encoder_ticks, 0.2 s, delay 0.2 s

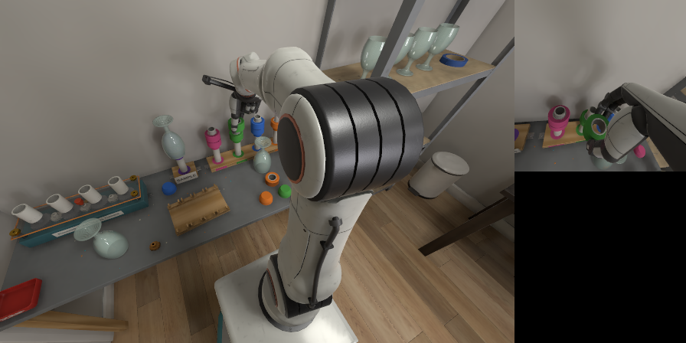R joints 11 1 109 -15 37 20, 648 -94 286, 11 18 -98, 84 -54 -1, 59, tips 22 26 177, 34 105 178, 9 106 178, -14 61 79, -31 59 72. Torso joints 461. Base. Camera 10 122 763, 58 -28 -76, -44 -90 0
2177,2061,3290,1872,2464,2276,59,22,26,177,34,105,178,9,106,178,-14,61,79,-31,59,72,461,0,0,2048

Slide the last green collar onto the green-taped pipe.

2132,2177,3138,1647,2566,2566,44,23,42,174,33,96,177,9,97,176,-14,62,79,-30,59,72,460,0,0,2048
